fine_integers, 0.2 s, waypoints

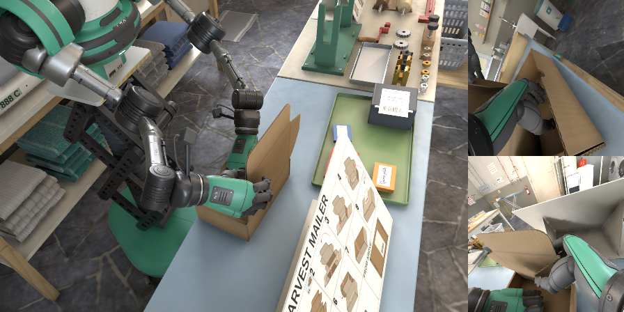R 576 -262 177, 9 81 -57, 99 -14 -5, 39, tips 15 12 124, 22 65 125, 4 67 125, -13 67 121, -28 68 110. L 511 -165 19, 33 -8 -94, 14 99 -3, 44, tips 14 -17 125, 21 -76 126, 4 -75 125, -12 -75 121, -27 -78 109. Base. Camera 778 -721 784, -32 61 -73, 92 39 -9
57603,-26182,17663,-17826,-15088,-8819,3891,1470,1227,12393,2186,6495,12461,385,6741,12517,-1256,6725,12146,-2754,6780,10994,51135,-16489,1906,1869,27945,-822,4401,1445,-1668,12470,2078,-7634,12573,414,-7504,12486,-1245,-7540,12120,-2748,-7783,10913,0,0,0

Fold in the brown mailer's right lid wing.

57763,-26221,18950,-17779,-15134,-8837,6187,1620,106,12346,2076,7892,12459,412,7653,12475,-1253,7695,12181,-2714,7867,10951,51305,-16082,1002,1860,27995,-596,4308,1643,-1616,12525,2109,-7317,12568,417,-7445,12474,-1243,-7546,12118,-2758,-7763,10905,7,-2,-1
